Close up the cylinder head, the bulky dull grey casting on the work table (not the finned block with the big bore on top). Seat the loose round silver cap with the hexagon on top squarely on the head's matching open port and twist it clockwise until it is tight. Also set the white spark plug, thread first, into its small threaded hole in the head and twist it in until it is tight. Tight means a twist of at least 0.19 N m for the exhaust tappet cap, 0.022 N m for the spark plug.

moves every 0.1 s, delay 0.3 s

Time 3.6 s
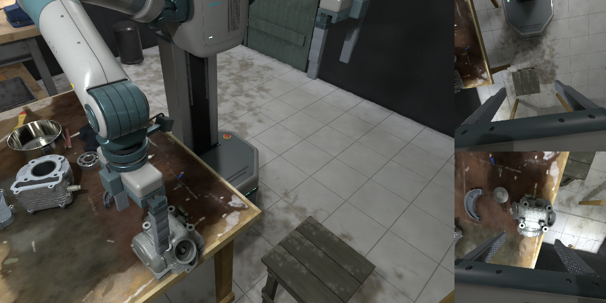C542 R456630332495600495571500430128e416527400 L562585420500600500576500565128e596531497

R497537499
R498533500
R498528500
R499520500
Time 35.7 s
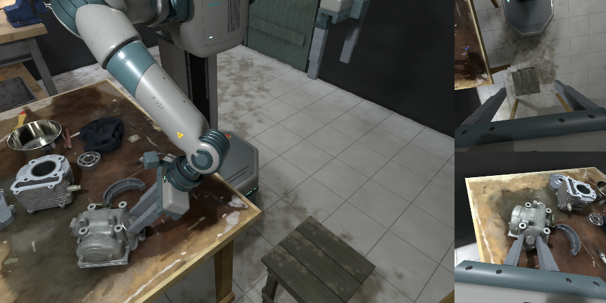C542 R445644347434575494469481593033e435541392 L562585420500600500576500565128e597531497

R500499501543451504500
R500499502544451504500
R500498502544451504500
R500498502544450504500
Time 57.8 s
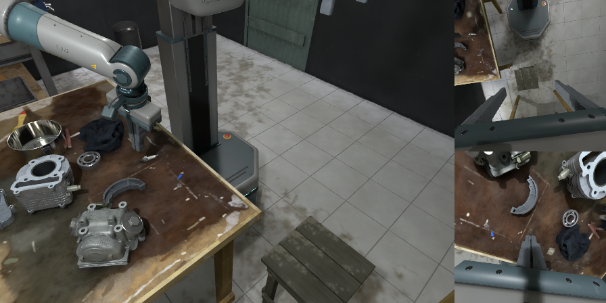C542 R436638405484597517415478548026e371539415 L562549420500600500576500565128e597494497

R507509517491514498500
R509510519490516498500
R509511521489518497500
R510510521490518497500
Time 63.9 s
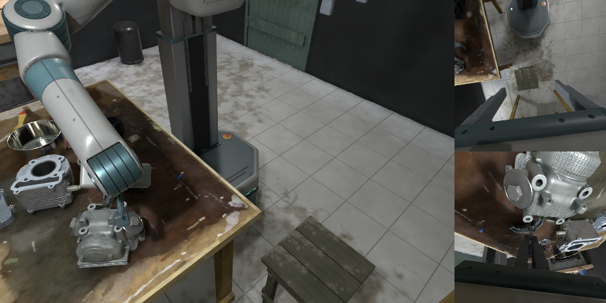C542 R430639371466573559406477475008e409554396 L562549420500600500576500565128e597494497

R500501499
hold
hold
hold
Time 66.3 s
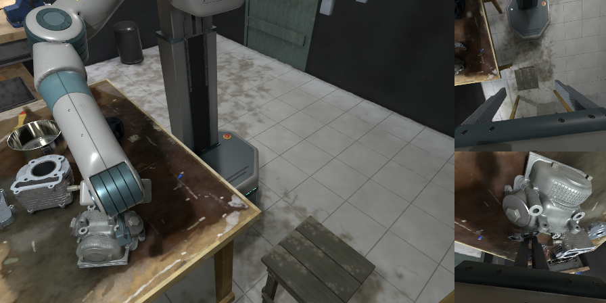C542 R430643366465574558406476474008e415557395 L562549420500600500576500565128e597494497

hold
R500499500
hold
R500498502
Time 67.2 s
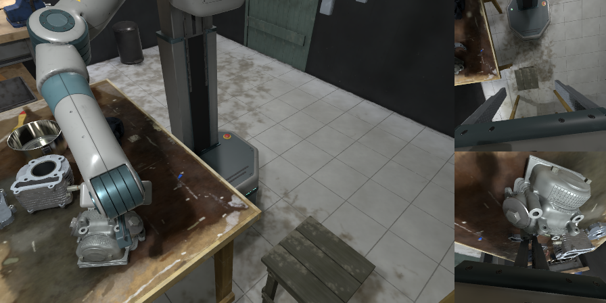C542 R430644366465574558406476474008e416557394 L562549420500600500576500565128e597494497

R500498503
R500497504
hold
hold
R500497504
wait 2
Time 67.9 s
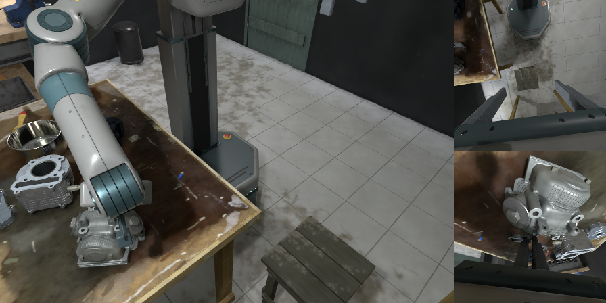C542 R430643366465574558406476474008e415557395 L562549419500600500576500565128e597494497

hold
hold
R500499501
hold
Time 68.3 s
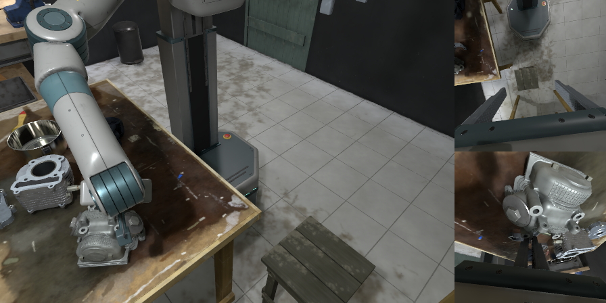C542 R430643366465574558406476474008e415557395 L562549420500600500576500565128e597494497

R500500501
hold
R500500500
hold
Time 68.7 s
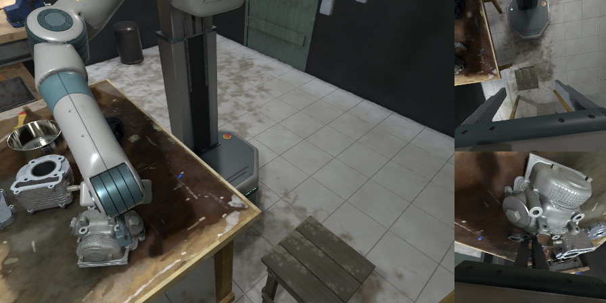C542 R430643366465574558406476474008e415557395 L562549420500600500576500565128e597494497

hold
R500499501
R500500501500500500500
hold
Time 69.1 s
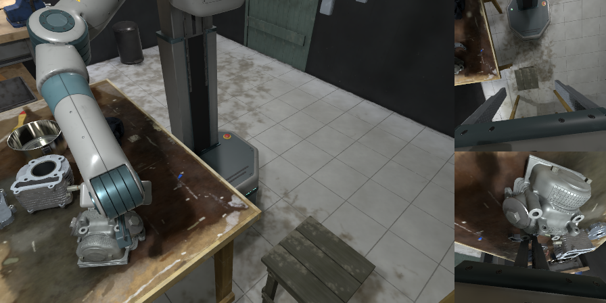C542 R430644366465573558406476474008e416557394 L562549420500600500576500565128e597494497

hold
hold
R500500501500502498500
R500500501500504495500
R500500501500506493500
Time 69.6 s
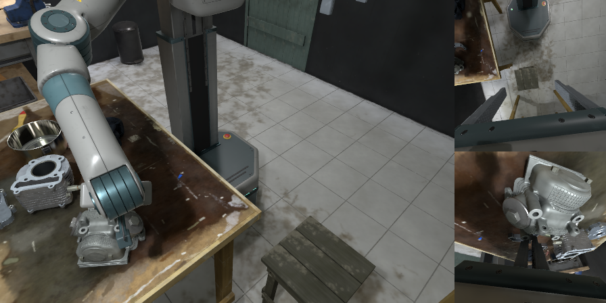C542 R430644366465573558406476474008e416558394 L562549420500600500576500565128e597494497

R500500501500506492500
R501500501500506492500
R501499501500505492500
hold
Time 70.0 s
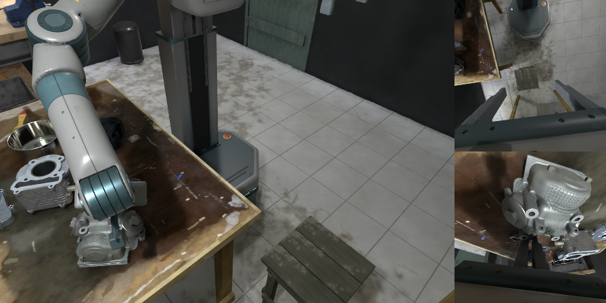C542 R430644366472575560404481479008e415558395 L562549420500600500576500565128e597494497

hold
R500499501
R500499502
R500498502
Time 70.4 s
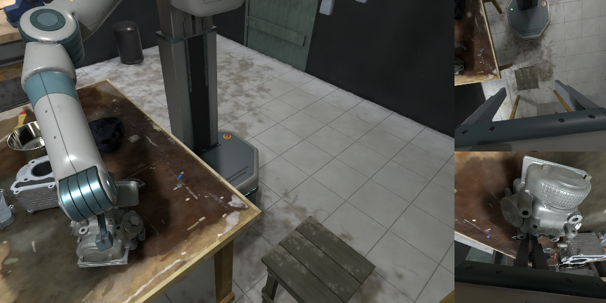C542 R430644366481576562402489484008e411558396 L562549420500600500576500565128e597494497

R500498503
hold
R500498503500501500500
hold
hold
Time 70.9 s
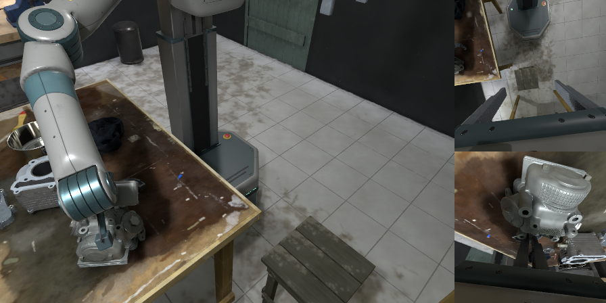C542 R430644366481576562402489484008e410557396 L562549420500600500576500565128e597494497

hold
R500498501
hold
R500498500
hold
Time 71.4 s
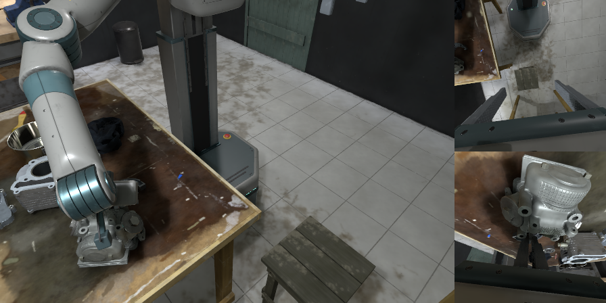C542 R430644366482576562402489484008e410557396 L562549420500600500576500565128e597494497

R500499500
R500499500
R500499500
hold
R500500500
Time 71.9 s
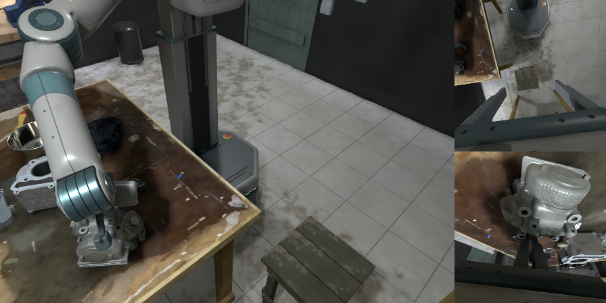C542 R430644366482576562402490484008e411558396 L562549420500600500576500565128e597494497

hold
hold
R500500499499502497500
R500500499499504495500
R500500499499505493500
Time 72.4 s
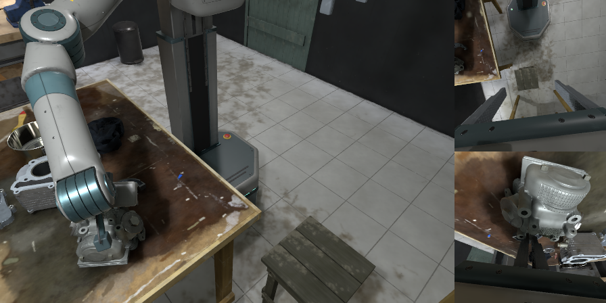C542 R430644366482576563402490484008e412558396 L562549420500600500576500565128e597494497

R500500500499506493500
R500499500499504495500
R500499501
R500498502
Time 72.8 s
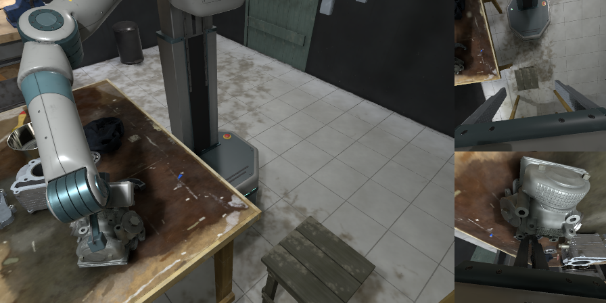C542 R430644366488576563401494488008e410558396 L562549420500600500576500565128e596494497

R500497503
R500497503500500499500
R500496504
hold
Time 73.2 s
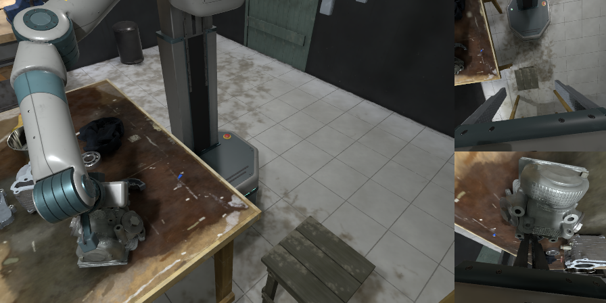C542 R430644366493577563400499491008e407558397 L562549420500600500576500565128e597495497

R500496504500500500500
hold
hold
hold
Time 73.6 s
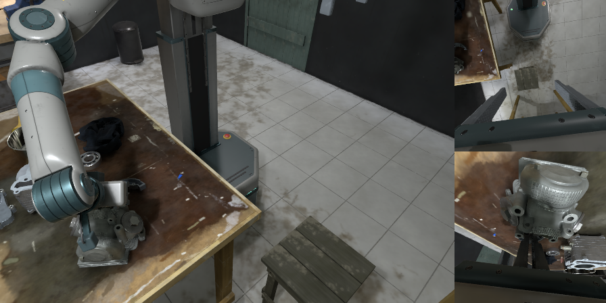C542 R430644366494577563400500491008e406557397 L562549419500600500576500565128e597494497

R500497502
R500498501501500500511
hold
hold
hold
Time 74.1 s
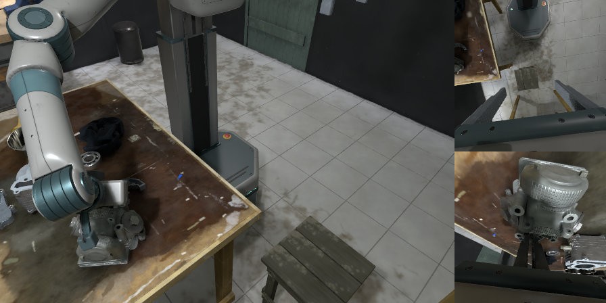C542 R430644366494577563400500491008e406557397 L562549419500600500576500565128e597494497

R500499502499500500500
R500499502497500500500
R500498502493500500500
R500498502486500499500
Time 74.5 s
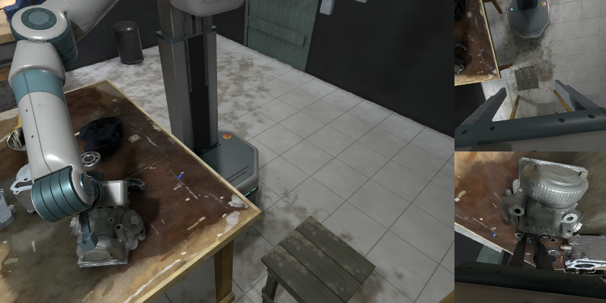C542 R430643366494577564400500491019e407558397 L562549420500600500576500565128e597494497

R500497503480500498500
R499497503474500498500
R500496503470500497500
R500496503468500497500
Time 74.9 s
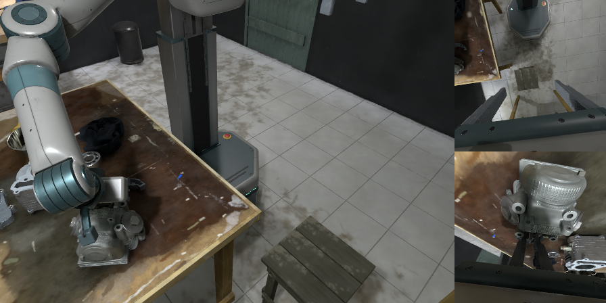C542 R430644366494583555400499491019e396553401 L562549419500600500576500565128e597494497

R501496503467500496500
R501497502467500496500
R501497501468500496500
R501497501468500496500
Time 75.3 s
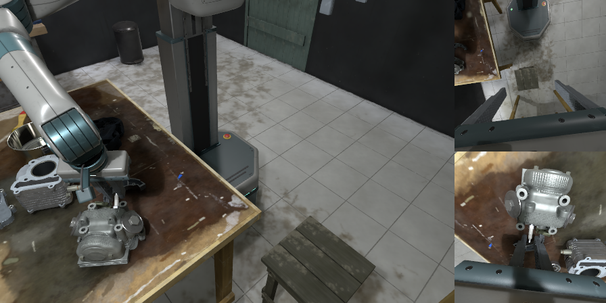C542 R430643367496597522400498491019e376543411 L562549420500600500576500565128e597495497

R501497501468500496500
R501498502469500496500
R501498502471500497500
R501498501471500497500
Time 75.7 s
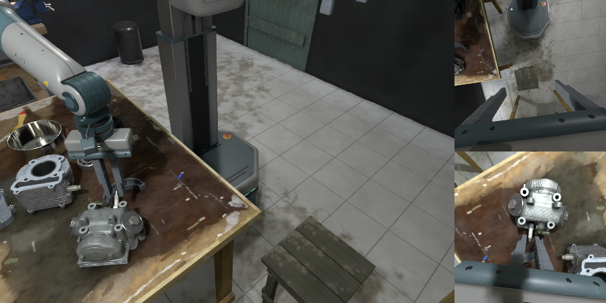C542 R430643366500598483400499492019e365536420 L562549420500600500576500565128e597495497

R501498499471499497500
R501498499472499497500
R502498499473499497500
R502497500476500498500
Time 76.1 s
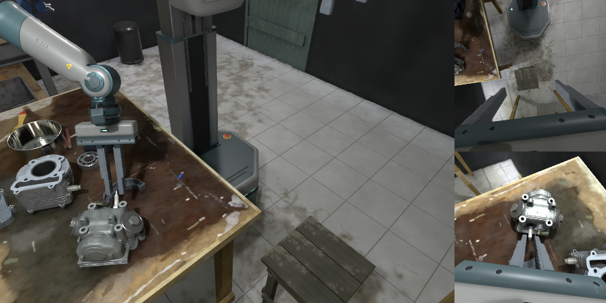C542 R430642367503588453400499492019e362535423 L562549420500600500576500565128e597495497

R502497500481500498500
R502497501488500499480
R501498501494500499500
hold
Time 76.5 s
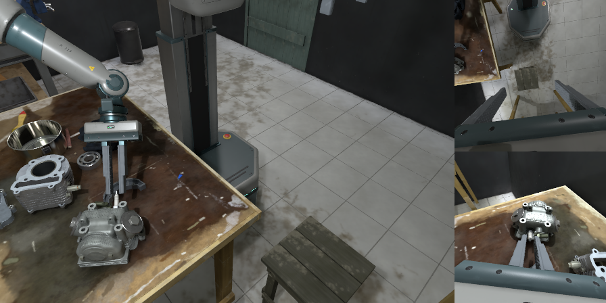C542 R430642366506567426400500492019e364540421 L562549420500600500576500565128e597495497

R500498501
hold
hold
R500498501500504494500
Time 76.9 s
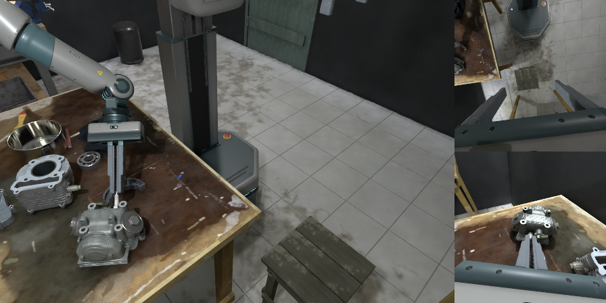C542 R430642366507561421400500492004e365542420 L562549420500600500576500565128e597495497

R500498500501513482500
R501499500502522471500
R501499500502527465500
R501499500502529463500
R500498500503529462500
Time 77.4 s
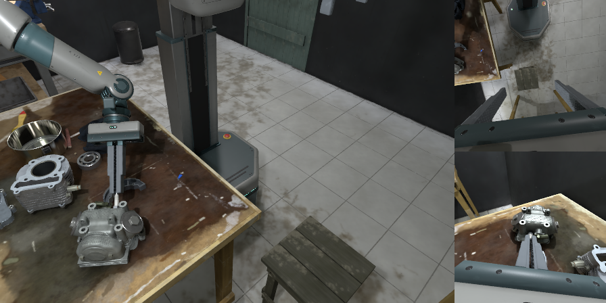C542 R430642366507561421401513500004e365541421 L562549420500600500576500565128e597495497

R500499500503529462500
R500499500503529462500
R501499500503529462500
R501498500503529462500
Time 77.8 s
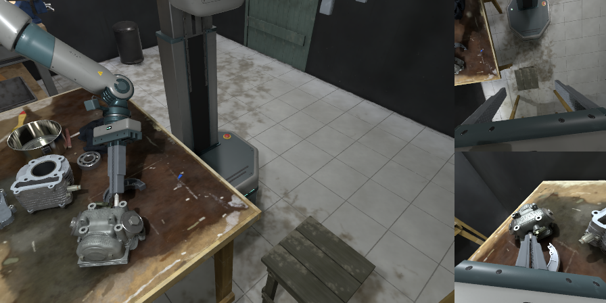C542 R430642366507561421422553533004e365542421 L562549420500600500576500565128e597495497

R501498500503529462500
R501498500503529462500
R500498500503529462500
R500498500503529462500
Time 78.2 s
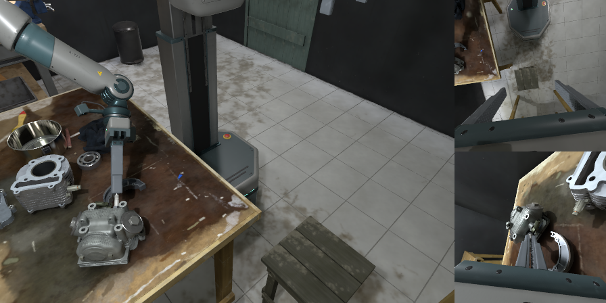C542 R430642366507561421469577556004e365542421 L562549420500600500576500565128e597495497

R500498500503529462500
R500498500503529462500
R500498500503529462500
R500498500503529462500
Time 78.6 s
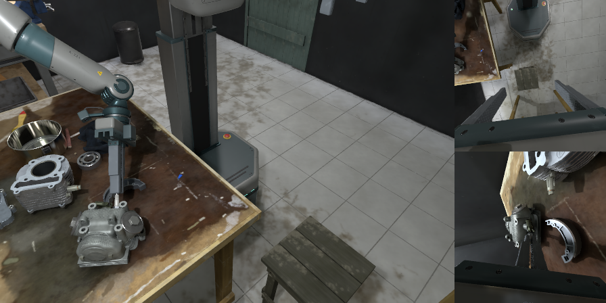C542 R431642366507561421526575560004e365542421 L562549420500600500576500565128e597495497

R500498500503529462500
R500498500503529463500
R500498500503529463500
R500498500503529462500
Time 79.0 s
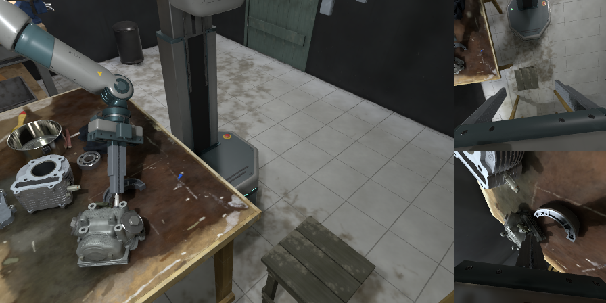C542 R431642366507561421570554548004e365542421 L562549420500600500576500565128e597495497

R500498500503529462500
R500498500503529462500
R500498500503529462500
R500498500502526466500
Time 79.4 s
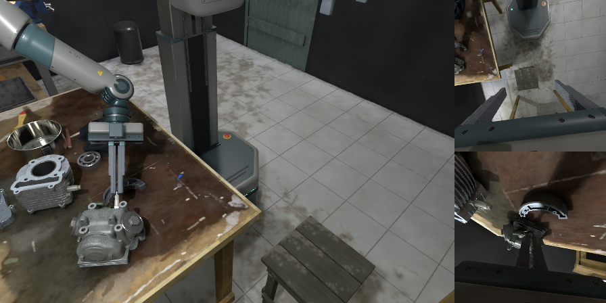C542 R431642366507561421599507515004e365542421 L562549420500600500576500565128e597495497

R500498500501518478500
hold
hold
hold
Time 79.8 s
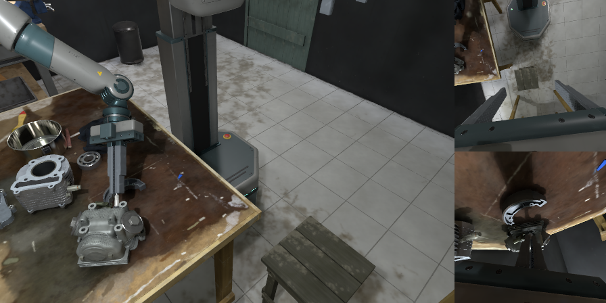C542 R431642366507561421592465481004e365542421 L562549420500600500576500565128e597495497

R500498500499499501510
R500498500499497504508
R500499501498485519500
R500499502497473536500
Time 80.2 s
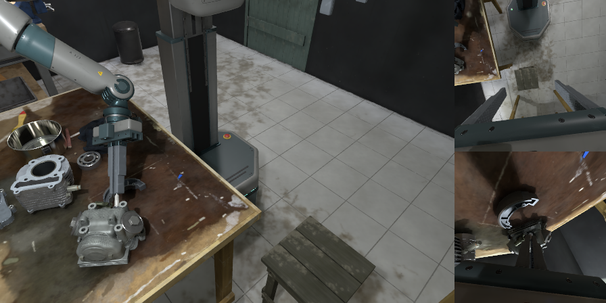C542 R431642366507561421589460477004e365542421 L562549420500600500576500565128e597495497

R500499502496464548500
R500498501496461552500
R500498501496460553500
R500498501496460553500
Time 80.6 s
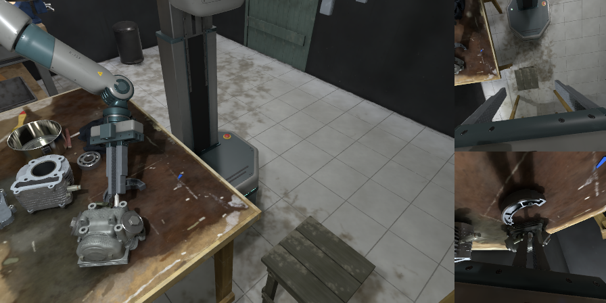C542 R431642366507560421599485498012e365542421 L562549420500600500576500565128e597495497

R500499502495459553500
R500499501495459553500
R500499501495459553500
R500499501496460553500
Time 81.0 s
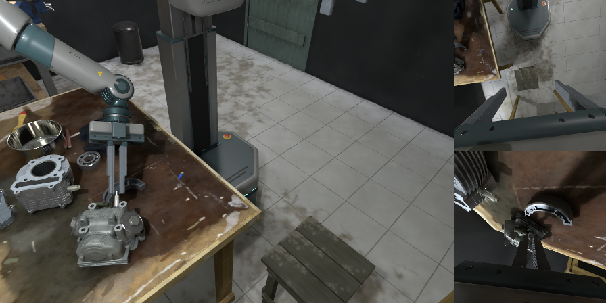C542 R431642366507561421578546542012e365542421 L562549420500600500576500565128e597495497

R500498501496460553500
R500498501495460553500
R500498501495460553500
R500499502495460553500
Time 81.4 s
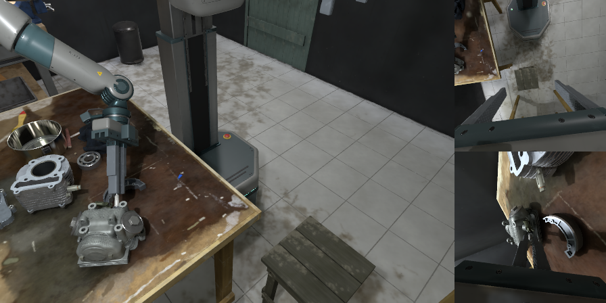C542 R431642366507561421518577561012e365542421 L562549420500600500576500565128e597495497

R500499502496460553500
R501499502496459553500
R500499501496459553500
R500498501495459553500
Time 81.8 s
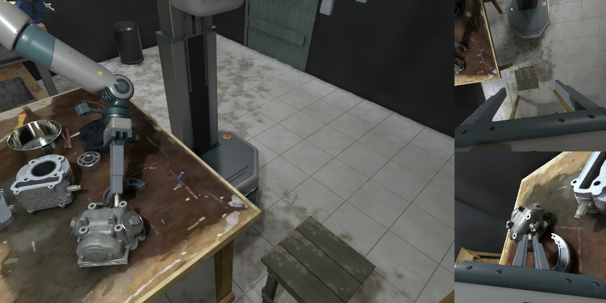C542 R430642366507561421433562542012e365542421 L562549420500600500576500565128e597495497

R500498501495460552500
R500498501495460553500
R500499501496460553500
R500499501496462550488
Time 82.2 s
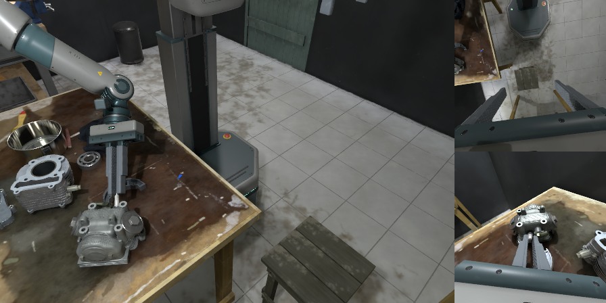C542 R431642366507561421400506496012e365542421 L562549420500600500576500565128e597495497

R500499501497474534500
R500498501499489513500
R500498501501510486500
R500498501503526465500
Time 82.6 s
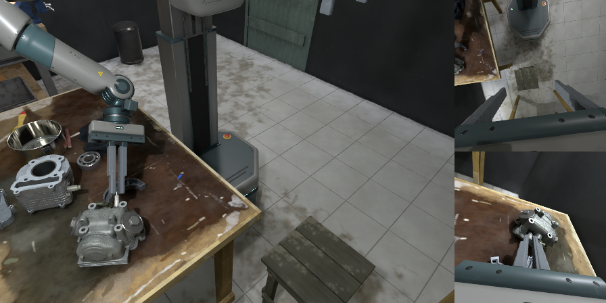C542 R431642366507561421427448455004e365542421 L562549420500600500576500565128e597495497

R500498501503536452500
R500499501504540448500
R500499501504541448500
R500499501504541447500
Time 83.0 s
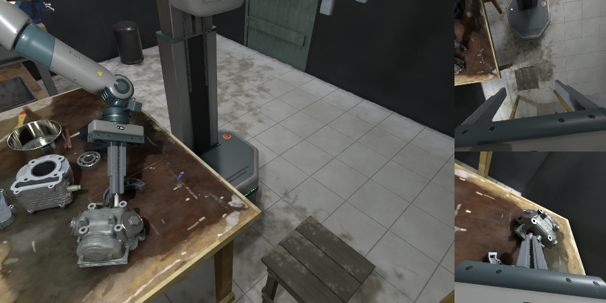C542 R431642366507561421414464464004e365542421 L562549420500600500576500565128e597495497

R500499501504540447500
R501499501504540447500
R501499501504540447500
R501499501504540447500
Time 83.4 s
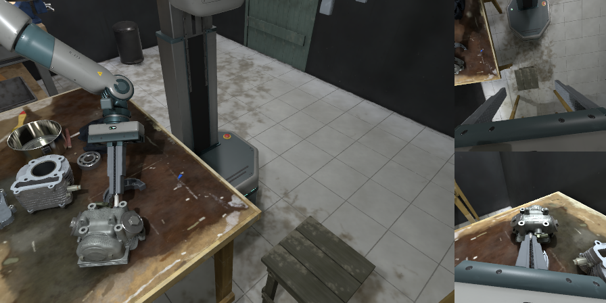C542 R430642366507560421402518505004e365542421 L562549420500600500576500565128e597495497

R501498501505540447500
R501498501505540447500
R501498501504540447500
R501498501504541447500
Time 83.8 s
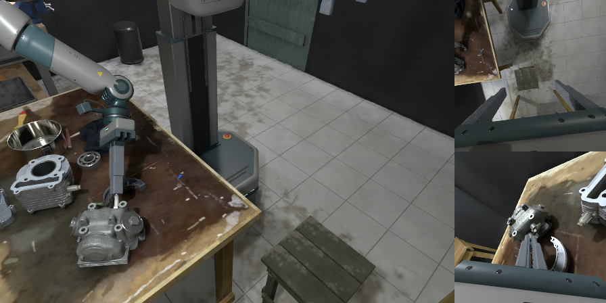C542 R430642366507560420445569547004e365542421 L562549420500600500576500565128e597495497

R501498501504541447500
R500498501504540447500
R500498501504540447500
R500498501504540447500
